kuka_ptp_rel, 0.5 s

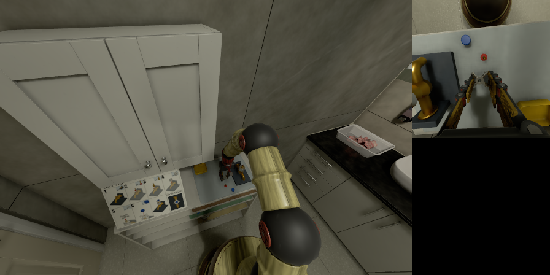R joints -5 24 40 87 0 29 -8, 577 46 40, -1 0 -100, -22 98 0, 35. Torso joints 268. Camera 60 191 962, 71 -1 -70, -2 -100 0

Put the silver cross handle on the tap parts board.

PTP_REL {A1 0.00, A2 1.06, A3 0.27, A4 -0.62, A5 -0.04, A6 -0.73, A7 0.04}
GRIP(50.6)
